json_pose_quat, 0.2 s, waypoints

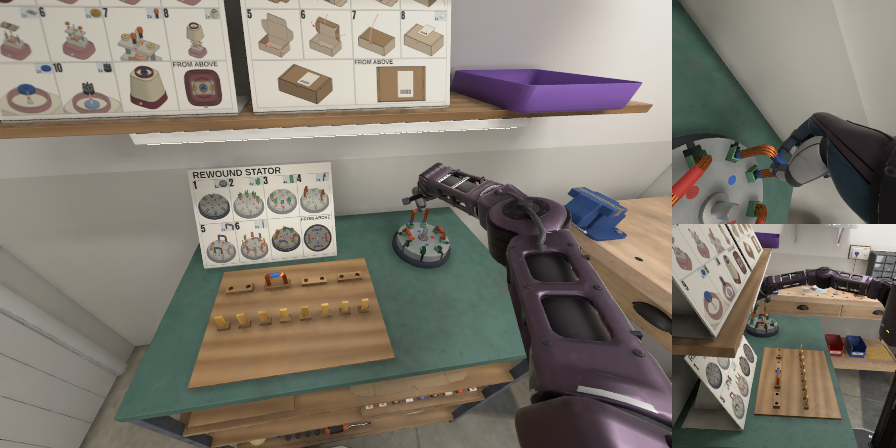R 701 -370 984, 2 -33 -94, 100 -4 4, 2, tips 13 28 104, 14 48 105, 5 38 52, -8 35 48, -18 35 43. Base. Head -7 39. Camera 137 -14 1417, 77 -10 -64, -13 -99 0
{"arm": {"position": [0.701, -0.370, 0.984], "rotation": [0.128, 0.712, 0.682, -0.106], "gripper": 0.002, "thumb": [0.013, 0.028, 0.104], "index": [0.014, 0.048, 0.105], "middle": [0.005, 0.038, 0.052], "ring": [-0.008, 0.035, 0.048], "little": [-0.018, 0.035, 0.043]}, "base": [0.000, 0.000, 0.000], "head": [-0.127, 0.687]}

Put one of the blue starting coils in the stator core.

{"arm": {"position": [0.702, -0.370, 0.980], "rotation": [0.123, 0.719, 0.676, -0.103], "gripper": 0.000, "thumb": [0.014, 0.036, 0.102], "index": [0.015, 0.041, 0.103], "middle": [0.005, 0.037, 0.053]}, "head": [-0.125, 0.689]}
